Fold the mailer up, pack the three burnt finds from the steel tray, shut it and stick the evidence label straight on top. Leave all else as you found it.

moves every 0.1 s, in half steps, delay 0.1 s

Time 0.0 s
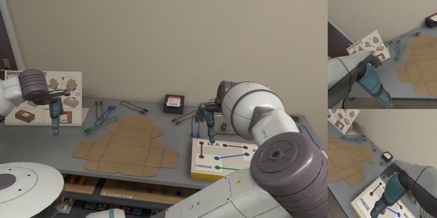C533 R549659462500600501477500597119t521486652i530630654m506630655e559585326 L395657466500600500524500403119t522514652i530370654m506370654e299630396

hold
R500496500e494492500 L500496500
R501488499e484476501 L500488500e503512511
R501478499e479458501 L500478497e506518517
R499470499e477446503 L499470499e506508514
R499462499e477438503 L499462499e507494510
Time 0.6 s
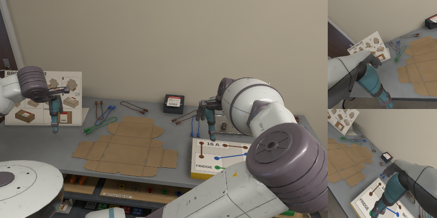C533 R549655462500600501477499597119t521486652i530630654m506630655e557580326 L396653465500600500524500403119t522514652i530370654m506370654e300632397

R500454497e479436504 L501454499e510488510
R501446499e477436503 L501446499e511484508
R500450500501500501500e482442501 L500450500501500501500e511480506
R499458501e493452501 L500458500e508478503
R501460501e499458501 L500460500e507476501
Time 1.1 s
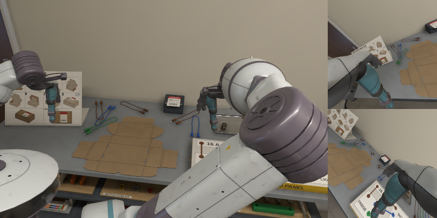C533 R549641461500600501477499597119t521486652i530630654m506630655e551561327 L395639465500600501524501403119t522514652i530370654m506370654e303627400

R501460501e500460500 L501458501e507476501
R500460500e500460500 L501462501e507476501
R500458500e500460500 L500460500e507474501
R500460500e500460500 L500460500e506474500
R500458500e499460499 L500458500e507474501
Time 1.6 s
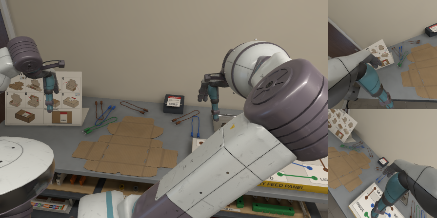C533 R549631462500600501477499597119t521486652i530630654m506630655e551553327 L396629465499600501524501403119t522514652i530370654m506370654e304621400

R500460500e499460499 L500460500e507474501
R500460500e501460499 L500460500e506472500
R500460500e501458499 L500460500e506472500
R500456500e499458499 L500456500e506470500
R500458500e499460499 L500458500e506472500
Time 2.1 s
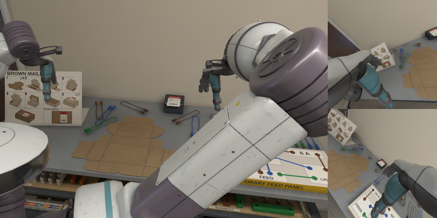C533 R549619462500600501477499597119t521486652i530630654m506630655e551539327 L396616465499600501524501403119t522514652i530370654m506370654e306612400

R500460500e500460497 L500460500e506472500
R500460500e501458499 L500460500e506472500
R500456500e500456497 L500456500e507470499
R500458500e500456500 L500458500e507470499
R500458500e499454499 L500460500e507472499
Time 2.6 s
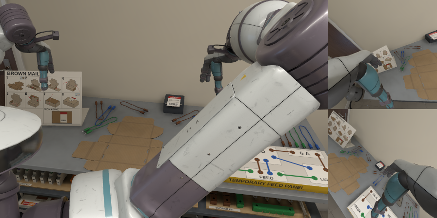C533 R549608461500600501477499597119t521486652i530630654m506630655e551530327 L396606465499600501524501403119t522514652i530370654m506370654e308606400

R500460500e499454501 L500460500e508474497
R500460500e497452500 L500460500e510474499
R500466500e500452503 L499466501e508480497
R499472501e503454506 L500474503e508482494
R500484503e503466508 L500486503499500499500e508494497
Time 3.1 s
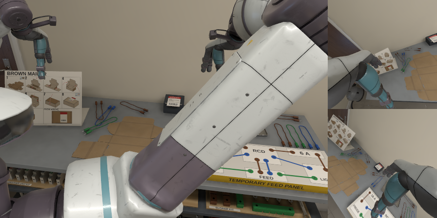C533 R549597462500600501477499597119t521486652i530630654m506630655e551515327 L395595465499600501524501403119t522514652i530370654m506370654e311598399

R500496503499500499500e500482508 L500498503e510512504
R500504503 L500506503e506520506
hold
hold
hold
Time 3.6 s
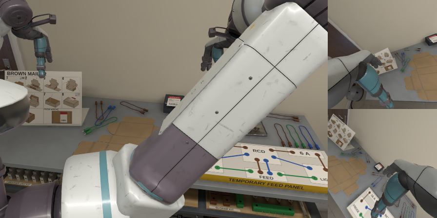C533 R549598462500600500477500597119t521486652i530630654m506630655e551513329 L395596466500600500524500403119t522514652i530370654m506370654e312600400

hold
B501499495
B504498482
B509495465
B513493449
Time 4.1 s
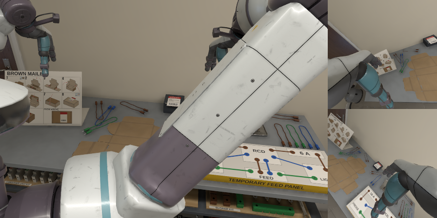C533 R555597459501600500480500598119t521486652i530630654m506630655e551513327 L401595468500600500521500402119t522514652i530370654m506370654e314600403

B516491439
B517490433
B516490433
B515491438
B513492448
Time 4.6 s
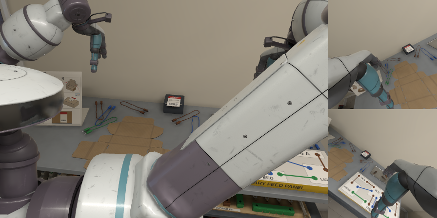C533 R596598433500600500506500600119t521486652i530630654m506630655e559513304 L450596481500600500495500400119t522514652i530370654m506370654e351600441

B509494462
B505497479
hold
hold
hold
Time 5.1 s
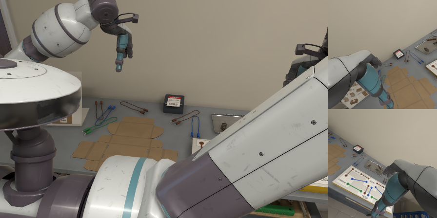C533 R607597423500600500513500599119t521486652i530630654m506630655e560513298 L464595481500600500488500401119t522514652i530370654m506370654e363600450

hold
hold
hold
hold
hold
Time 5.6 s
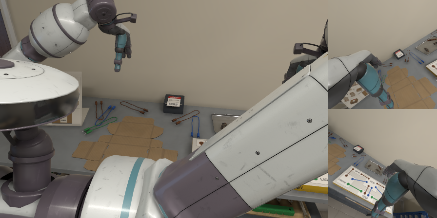C533 R607597423500600500513500599119t521486652i530630654m506630655e560513298 L464595481500600500488500401119t522514652i530370654m506370654e363600450

hold
hold
hold
R501502501
R499504504501498501500
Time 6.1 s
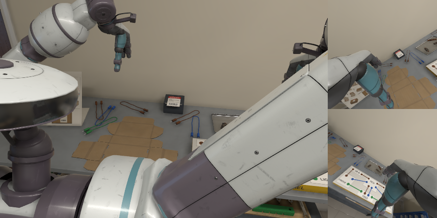C533 R606597423500600500513500599119t521486652i530630654m506630655e560513298 L464595481500600500488500401119t522514652i530370654m506370654e362600450

R496506507506498503500
R496506510507498504500 L500500500
R496508513508496503500e516512496
R496510516510496504500e517514494
R493512518511496506500e524522490
